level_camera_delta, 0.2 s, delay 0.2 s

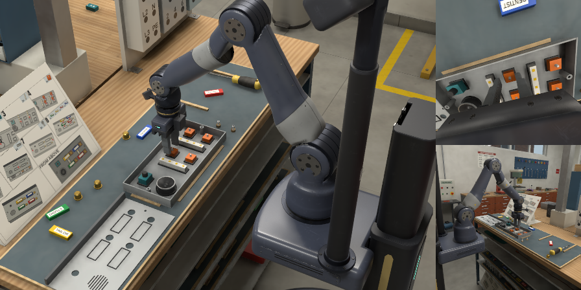R -151 1241 1485, 0 100 0, 46 0 89, 33. Base. Camera 1293, -1 64 77, 100 2 0

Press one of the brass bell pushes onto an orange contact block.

R446486466500494500500
